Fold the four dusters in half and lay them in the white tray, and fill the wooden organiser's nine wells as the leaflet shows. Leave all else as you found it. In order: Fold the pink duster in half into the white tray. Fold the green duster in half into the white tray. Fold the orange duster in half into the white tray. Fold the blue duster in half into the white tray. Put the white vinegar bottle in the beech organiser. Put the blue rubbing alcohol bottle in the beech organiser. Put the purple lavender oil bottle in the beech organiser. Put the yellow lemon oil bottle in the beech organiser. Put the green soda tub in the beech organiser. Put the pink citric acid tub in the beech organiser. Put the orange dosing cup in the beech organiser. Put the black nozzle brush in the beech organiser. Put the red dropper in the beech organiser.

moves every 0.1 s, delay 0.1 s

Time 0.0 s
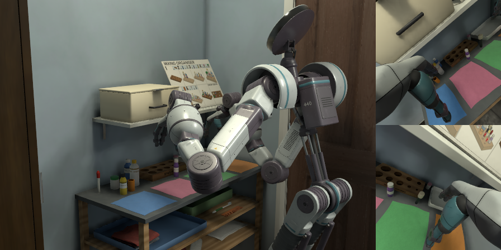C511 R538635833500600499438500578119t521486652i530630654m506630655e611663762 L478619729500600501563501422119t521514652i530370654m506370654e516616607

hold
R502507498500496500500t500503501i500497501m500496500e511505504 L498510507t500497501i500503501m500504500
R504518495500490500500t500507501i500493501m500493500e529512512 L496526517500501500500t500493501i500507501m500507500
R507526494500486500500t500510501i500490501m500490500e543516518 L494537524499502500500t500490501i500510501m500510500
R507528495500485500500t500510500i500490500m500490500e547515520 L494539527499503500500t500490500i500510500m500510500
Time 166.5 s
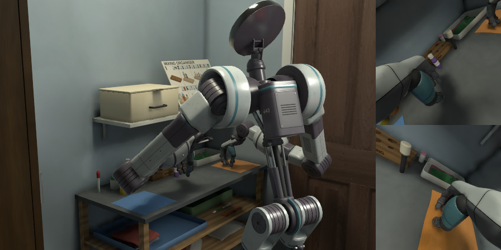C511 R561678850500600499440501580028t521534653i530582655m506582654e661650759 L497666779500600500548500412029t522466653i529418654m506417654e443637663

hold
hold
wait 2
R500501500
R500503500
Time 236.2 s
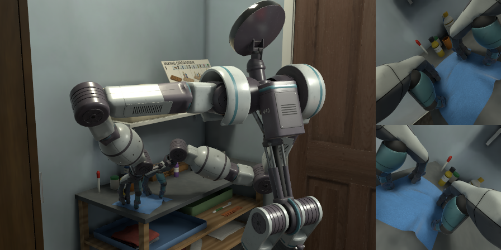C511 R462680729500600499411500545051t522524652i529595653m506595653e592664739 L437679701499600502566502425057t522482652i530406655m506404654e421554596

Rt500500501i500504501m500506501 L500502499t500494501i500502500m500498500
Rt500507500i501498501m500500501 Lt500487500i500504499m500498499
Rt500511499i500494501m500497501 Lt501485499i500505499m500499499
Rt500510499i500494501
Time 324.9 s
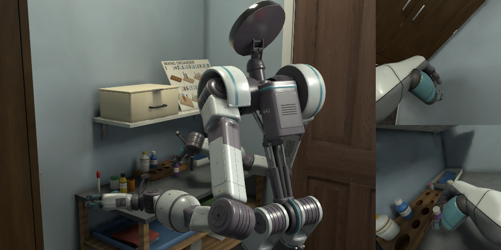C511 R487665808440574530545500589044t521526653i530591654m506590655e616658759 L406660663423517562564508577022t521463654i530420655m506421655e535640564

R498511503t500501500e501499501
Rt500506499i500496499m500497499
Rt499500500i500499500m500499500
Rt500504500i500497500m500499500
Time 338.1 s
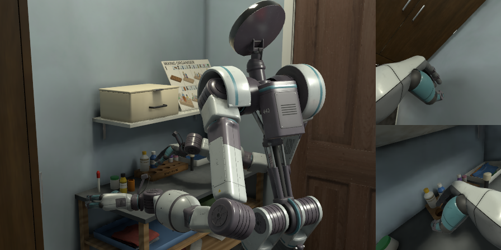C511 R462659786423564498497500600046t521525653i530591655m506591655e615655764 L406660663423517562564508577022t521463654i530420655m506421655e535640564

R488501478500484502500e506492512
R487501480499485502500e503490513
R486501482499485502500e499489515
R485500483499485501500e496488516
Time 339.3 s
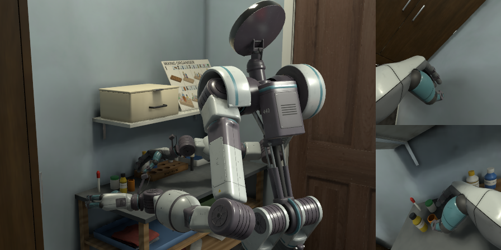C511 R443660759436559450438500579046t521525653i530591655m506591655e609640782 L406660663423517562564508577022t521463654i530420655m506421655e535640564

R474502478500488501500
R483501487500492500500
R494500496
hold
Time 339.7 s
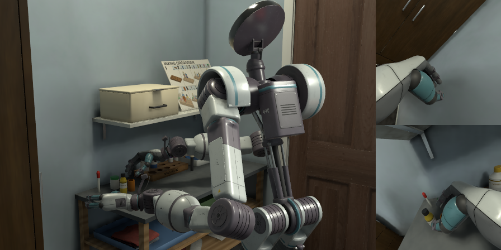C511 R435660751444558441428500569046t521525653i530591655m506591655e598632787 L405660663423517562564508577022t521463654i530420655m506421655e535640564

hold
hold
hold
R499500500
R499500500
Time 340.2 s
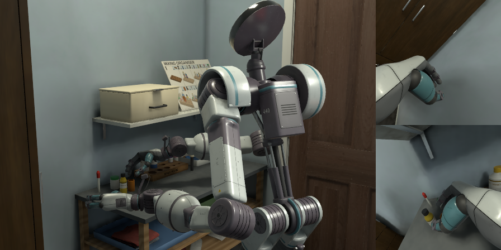C511 R435660751444558441428500569046t521525653i530591655m506591655e598631787 L406660663423517562564508577022t521463654i530420655m506421655e535640564

R499500500
hold
hold
R494503495t500498500i500502500m500502500
R487507490
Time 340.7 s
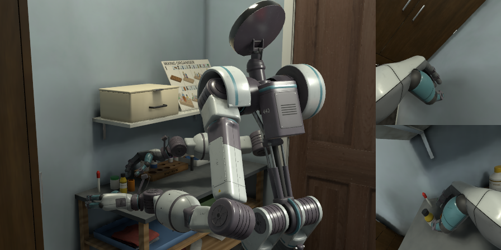C511 R435660751444558441428500569047t521525653i530592655m506591655e597631787 L406660663423517562564508577022t521463654i530420655m506421655e535640564

R484509487
R485509489
R488508491m500500499
R492508493
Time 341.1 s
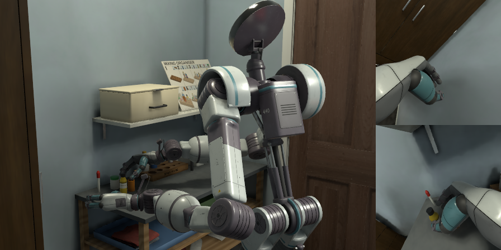C511 R428664746444558441428500569050t521523653i530593655m506593655e591634783 L405660663423517562564508577022t521463654i530420655m506421655e535640564

R494507493
R495507494
R494507493
R494506494
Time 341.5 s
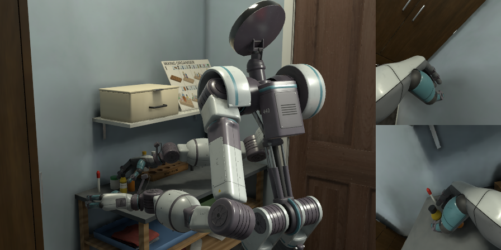C511 R426667743444558441428500569050t521523653i530593655m506593654e588636780 L406660663423517562564508577022t521463654i530420655m506421655e535640564

R496504496
hold
hold
hold
hold
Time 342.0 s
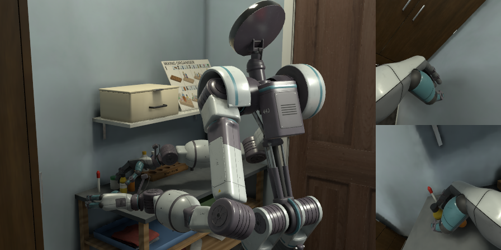C511 R424668742444558441428500569050t521523653i530593655m506593654e587638778 L406660663423517562564508577022t521463654i530420655m506421655e535640564

hold
R501500500
Re501497503
hold
R500500501
hold
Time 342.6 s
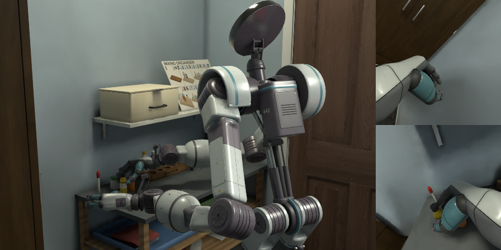C511 R424668742444558441428500569050t521523653i530593655m506593654e587637778 L406660663423517562564508577022t521463654i530420655m506421655e535640564

hold
Rt500504500i500496500m500497500
Rt500505500i500494500m500496500
Rt500505500i500494500m500496500
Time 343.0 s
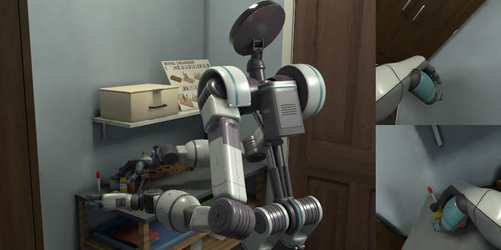C511 R424668742444558441428500569046t521525653i530591655m506591654e587637778 L406660663423517562564508577022t521463654i530420655m506421655e535640564

Rt500504500i500494500m500496500
Rt500504500i500494500m500496500
Rt500504500i500494500m500496500
Rt500504500i500494500m500496501
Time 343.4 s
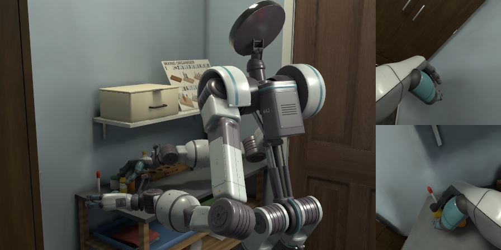C511 R424668742444558441428500569034t522530653i530583655m506586654e587637778 L406660663423517562564508577022t521463654i530420655m506421655e535640564

Rt500504500i500497500m500496501
Rt500499500i500499499m500495500
Rm500494499
Rt500502499i500497499m500499499
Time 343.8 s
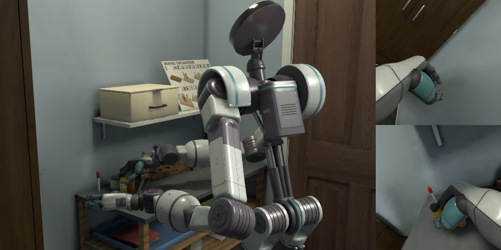C511 R425668742444558441428500569031t521530654i530581655m506581655e587637778 L406660663423517562564508577022t521463654i530420655m506421655e535640564

Rt500509498i500494499m500500499
Rt501514497i500492498m500499499
Rt501516497i500490498m500496499
Rt501514497
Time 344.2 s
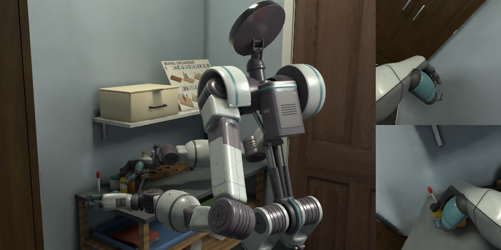C511 R425668742444558441428500569028t521532653i530580655m506581654e587637778 L406660663423517562564508577022t521463654i530420655m506421655e535640564

hold
Ri499490497
hold
hold
hold
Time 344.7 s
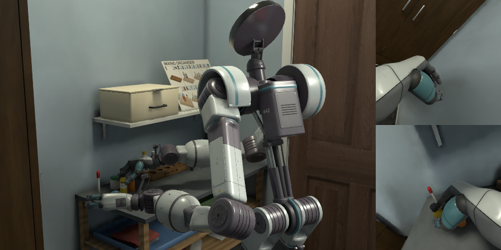C511 R425668742444558441428500569027t521533653i530580655m506581654e587637778 L406660663423517562564508577022t521463654i530420655m506421655e535640564

R501495499
R503490498
R503486498
R505486497
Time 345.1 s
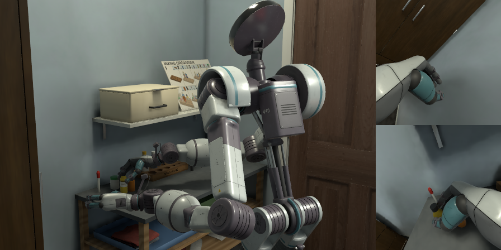C511 R425665741444558441428500569027t521533653i530580655m506581654e587637779 L405660663423517562564508577022t521463654i530420655m506421655e535640564

R510487496500502500500
R515488494500504500500
R518488493500506500500
R520488496500507501500
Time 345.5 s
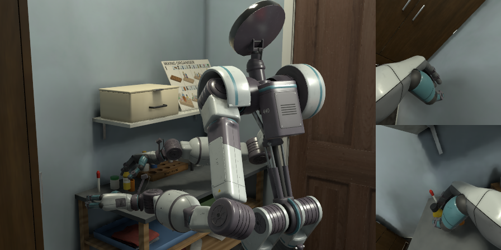C511 R430660740441558443431500572027t521533653i530580655m506581654e591639778 L406660663423517562564508576022t521463654i530420655m506421655e535640564

R527492508500510501500t503513498e526519488
R534495520500514500500e534520487
R538496526500516500500e536520483
R537496527500517500500e534519481
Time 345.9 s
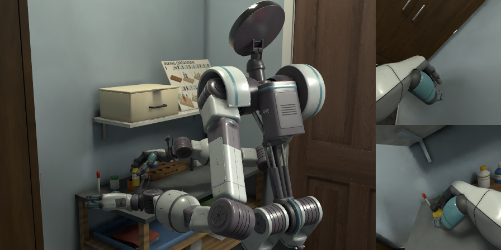C511 R442656745432558454444500583027t522533653i530580655m506580654e602647773 L405660663424517562564508576022t521463654i530420655m506421655e535640564

R531499528500517500500e527517481
R524500529500517500500e519516481
R520501530500517500500e514513481
R519500530500517500500e511512482
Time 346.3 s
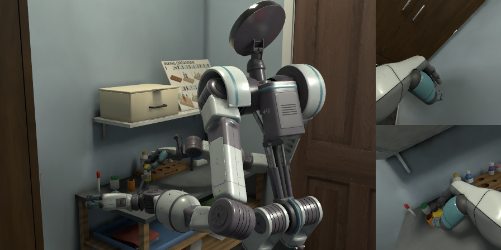C511 R454655758423558472466500594027t522533654i530580655m506580654e614654765 L406660663424517562564508576022t521463654i530420655m506421655e535640564

R519500531500517500500e509511483
R520501530500517500500e507511483
R519500530500517500500e505509484
R518500531501517500500e502508486
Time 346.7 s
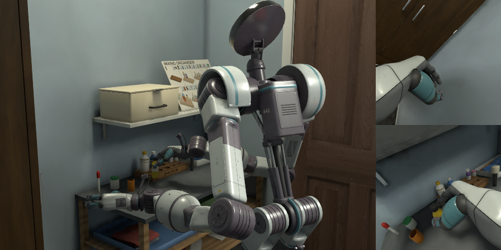C511 R462656772419558491489500599027t522533654i530580655m506580654e618659758 L406660663423517562564508576022t521463654i530420655m506421655e535640564

R515501534501516500500e498506489
R513501537500516500500e495504493
R512500539500515500500e493502495
R511500538500515500500e491502496
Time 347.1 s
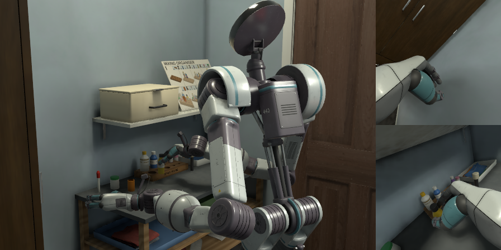C511 R469655787419557510512500599027t522533654i530580655m506580654e619661754 L406660663423517562564508577022t521463654i530420655m506421655e535640564

R511500538500515500500e489501497
R510500538500516500500e487501498
R511500539501516500500e486499499
R510501538501515499500e485499500
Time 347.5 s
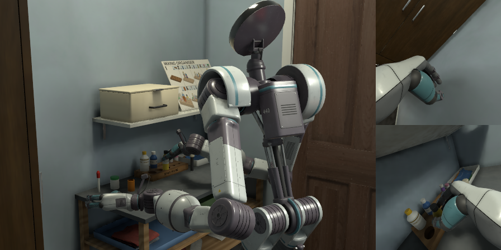C511 R474656804423557527533501594027t522532654i530580655m506580654e615662753 L406660663423517562564508577022t521463654i530420655m506421655e535640564

R505500534500512499500e484497502
R500500530500509500500e483496504
R497499528500508500500e483495506
R497500527500507500500e483495506
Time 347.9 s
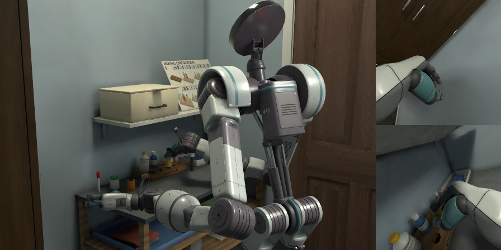C511 R476656821429558540549500587027t522532654i530580655m506580654e608660754 L406660663423517562564508577022t521463654i530420655m506421655e535640564

R497499527500507500500t501513497i499489497e483494506
R496500526500507500500e483494506
R492500520e484494506
R489501515e486494505
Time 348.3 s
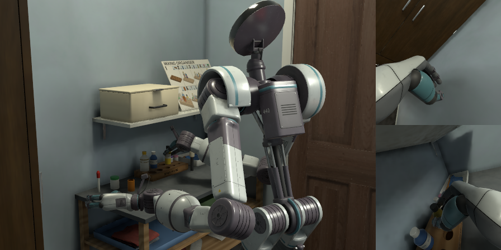C511 R474656831432558546556500583027t521532654i530580655m506580654e602658756 L406660663423517562564508577022t521463654i530420655m506421655e535640564

R487499512501501500500e487494505
R487500510
R487502510
R488500511
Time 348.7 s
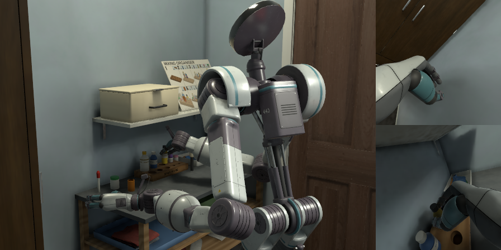C511 R469656836433557547557500582027t521532654i529580655m506580654e596656758 L406660663423517562564508577022t521463654i530420655m506421655e535640564

R493500507
R498500502
Rm501498500
hold
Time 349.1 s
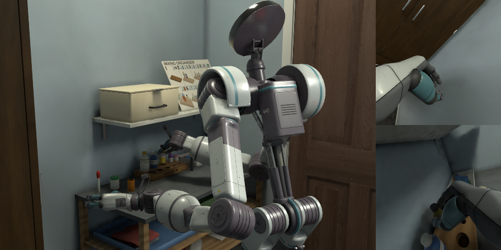C511 R466656838433557547557500582027t521532654i529580655m506580654e593654759 L406660663423517562564508577022t521463654i530420655m506421655e535640564

hold
R499500499500500499500
R498500499499500498500
R498500499
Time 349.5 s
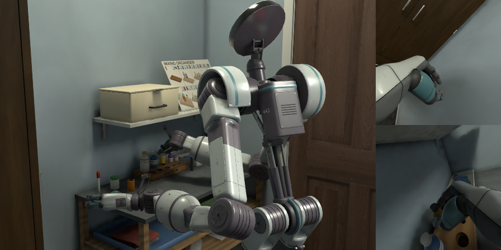C511 R466656838433558547557499582027t521533653i530580655m506581655e593654759 L406660663423517562564508577022t521463654i530420655m506421655e535640564

R499501500
R500503500
hold
R501502500
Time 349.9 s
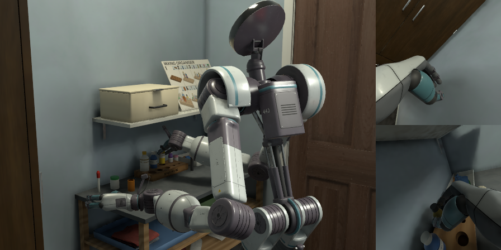C511 R466657838434559546557499582027t521533653i530580655m506581655e592654759 L406660663423517562564508577022t521463654i530420655m506421655e535640564

R500502500
R500502500
R500501500
R500502500
